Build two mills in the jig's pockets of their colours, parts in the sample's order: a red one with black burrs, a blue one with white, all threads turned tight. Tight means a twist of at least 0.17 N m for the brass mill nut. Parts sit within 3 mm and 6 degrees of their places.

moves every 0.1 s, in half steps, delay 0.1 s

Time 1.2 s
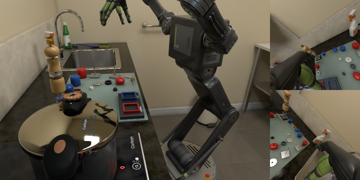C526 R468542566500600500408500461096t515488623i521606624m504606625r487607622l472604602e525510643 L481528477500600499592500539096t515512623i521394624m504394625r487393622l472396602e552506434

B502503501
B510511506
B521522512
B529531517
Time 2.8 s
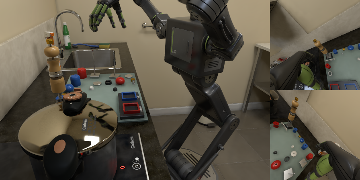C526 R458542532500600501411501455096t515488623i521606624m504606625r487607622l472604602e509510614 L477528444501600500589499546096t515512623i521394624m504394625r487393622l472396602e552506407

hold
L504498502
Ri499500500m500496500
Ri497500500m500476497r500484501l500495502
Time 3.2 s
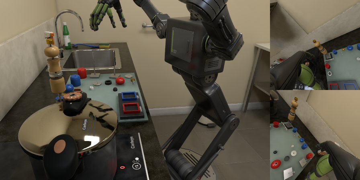C526 R458542534500600500411500455096t515488623i521606624m504605625r487607622l472604602e509510614 L477528446500600499589500546096t515512623i521394624m504394625r487393622l472396602e552506407

Ri496500500m501450480r500456492l502471507
Ri495500500m502446456r502439465l506443491
Rm502468457r503454448l507443463
Rm501489475l504469455
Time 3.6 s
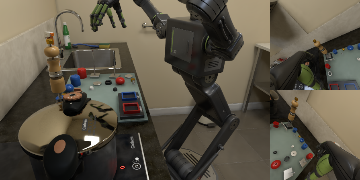C526 R458542533500600500411500455074t515488623i516605624m505548592r489548599l476556602e509510614 L477528445501600500589500546096t515512623i521394624m504394625r487393622l472396602e552506407

Rr501497482l500493469
Rm500499495l500500490
Rr500501496l501501495
Rt500503501i500494501r500501496 L504498497
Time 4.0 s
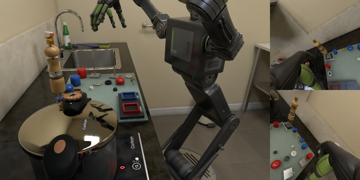C526 R458542533500600500411500455072t515488623i515605624m506544575r490540569l479538561e509510614 L477528445500600499589500546096t515512623i521394624m504394625r487393622l472396602e552506407

Rt500512502i500483502 L515500490
Rt500511501i500484501 L532504478
Rt500512500i500494500 L550508461504500502500
Rt500509500i500496500 L565512448507500504500
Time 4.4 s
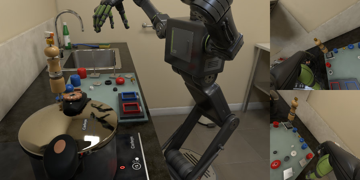C526 R458542534500600500411500455051t515500625i515589625m506544574r490540566l479539559e509510614 L483530441500600500589500546096t515512623i521394624m504394625r487393622l472396602e557508402

Rt500504500i500492500 L574514441511500506500
Rt500502500i500497500 L578516437512500506500e587540437
Rt500507500i500494500 L580516438514500507500e595544444
Rt500502500i500503500 L579516440512500506500e597550452
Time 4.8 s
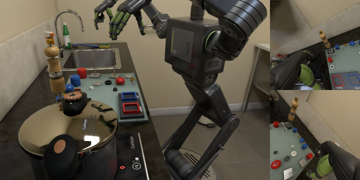C526 R459542533500600500411500455042t515507625i515584625m506544574r490540566l479539559e509510614 L499533428494599510589501546096t515512623i521394624m504394625r487393622l472396602e576517388

L579516440513502505500e597556461
L577516439515502506500e602558470
Ri500501500 L577516439512500506500
L580516438512500506500
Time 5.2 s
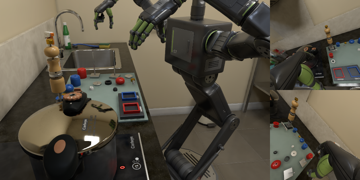C526 R458542533500600500411500455043t515507625i515586625m506544574r490540566l479539559e509510614 L516538415490597520589500545096t515512623i521394624m504394625r487393622l472396602e598530381

L579516440512500506500
L577516439512500506500
L576516441513500505500
L575516442512500504500
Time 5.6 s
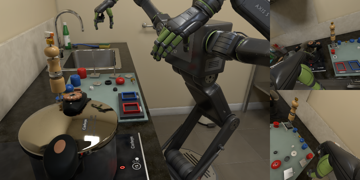C526 R459542533500600500411500455043t515507625i515586625m506544574r490540566l479539559e509510614 L531541403485595528589501545096t515512623i521394624m504394625r487393622l472396602e615540381

L565514448507500504500
L554512456504500502500
L540508471
L525504482
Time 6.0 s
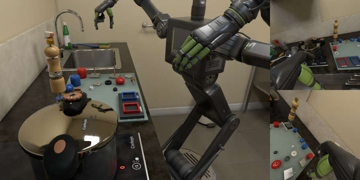C526 R459541533500600500411500455043t515507625i515586625m506544574r490540566l479539559e509510614 L544544392483593533589500545096t515512623i521394624m504394625r487393622l472396602e631548387

L512502490
hold
hold
hold
hold
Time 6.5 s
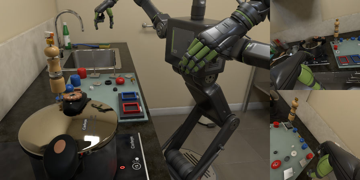C526 R459541533500600500411500455043t515507625i515586625m506544574r490540566l479539559e509510614 L547545390483593533589500545096t515512623i521394624m504394625r487393622l472396602e634550389

L499496502
hold
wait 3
R501500498496500498500
R505500494491502495500
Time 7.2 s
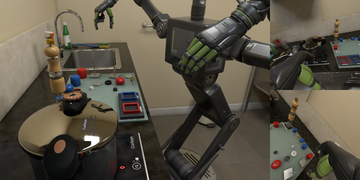C526 R459541533500600500411500455043t515507625i515586625m506544574r490540566l479539559e509510614 L547545391483593533589500545096t515512623i521394624m504394625r487393622l472396602e634550388

R510502489487506491500
R516502486482508486500e506502505
R521502482475510483500e510504507
R525498475468514479500e510510512
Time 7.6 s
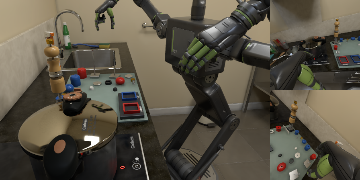C526 R461542530506599491409502458043t515507625i515586625m506544574r490540566l479539559e510511615 L547545391483593533589500545096t515512623i521394624m504394625r487393622l472396602e634550388

R529494470460516472500e507516513
R532490465457518466500e509514514
R533484463453522460500e509514514
R536476462448524453500e508520515
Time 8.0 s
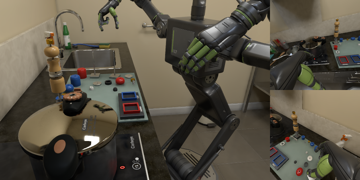C526 R468541522523590462406510468043t515507625i515586625m506544574r490540566l479539559e512514618 L547545391483593533589500545096t515512623i521394624m504394625r487393622l472396602e634550388

R536466462445526446500e509524518
R533458463442528438500e508526515
R527450466440530430500e508528515
R519440472437530422500e505530516
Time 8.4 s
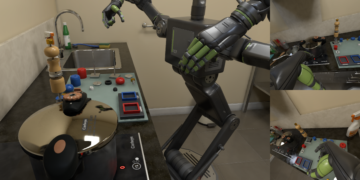C526 R477531511542545421412542477043t515507625i515586625m506544574r490540566l479539559e514520622 L547545391483593533589500545096t515512623i521394624m504394625r487393622l472396602e634550388

R510434481437530413500e503532515
R498434490438528407500e503534515
R486434497437526397500e502536514
R471434508434524389500e498538512
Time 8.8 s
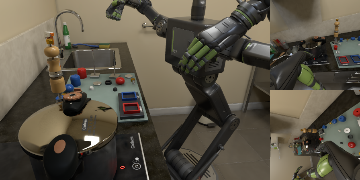C526 R479516507531484406442574467043t515507625i515586625m506544574r490540566l479539559e515525624 L547545391483593533589500545096t515512623i521394624m504394625r487393622l472396602e634550388

R458442521432522383500e497540510
R443454531433518382500
R430468538434516384500
R423480543437516392500 L499498502
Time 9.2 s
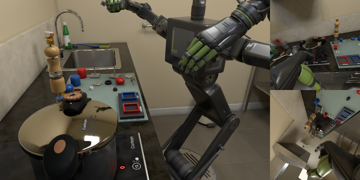C526 R465500513467433434510567427043t515507625i515586625m506544574r490540566l479539559e514535627 L547545391483593533589500545096t515512623i521394624m504394625r487393622l472396602e634550388

R419494548441518401500
R417508551446520409500
R419518555451522416500e488528498
R424528555459522422500e484530496
